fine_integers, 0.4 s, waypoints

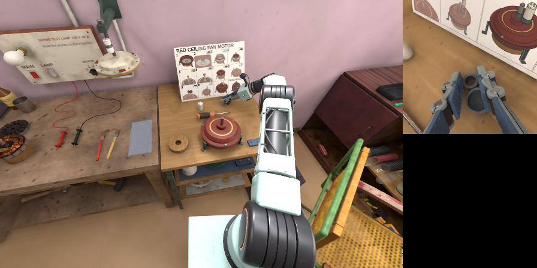R 775 -39 28, 35 67 -66, 88 -48 -1, 23. Base. Camera -4 132 669, 62 -2 -78, -4 -100 0
77452,-3903,2825,-21702,-12844,-9820,2270,0,0,0

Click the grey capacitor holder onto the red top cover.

74115,-3323,7721,-21154,-13592,-9502,997,-5,6,-1
